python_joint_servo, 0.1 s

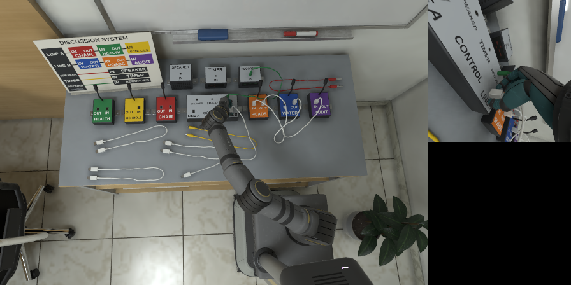R joints -72 64 -53 70 2 48 36, 541 260 66, -1 -48 -88, 100 -2 -1, 15, tips 13 20 104, 13 58 105, 5 36 61. Torso joints 473. Base. Camera 113 365 1280, 23 -2 -97, -4 -100 2
arm.servo_j([-1.251, 1.120, -0.925, 1.223, 0.042, 0.843, 0.624])
arm.gripper.move(0.015)
arm.move_thumb(0.013, 0.020, 0.104)
arm.move_index(0.013, 0.058, 0.105)
arm.move_middle(0.005, 0.036, 0.061)
torso.move(0.473)
base.move(0.000, 0.000, 0.000)

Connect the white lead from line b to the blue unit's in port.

arm.servo_j([-1.256, 1.089, -0.930, 1.216, 0.037, 0.866, 0.609])
arm.move_middle(0.005, 0.036, 0.062)
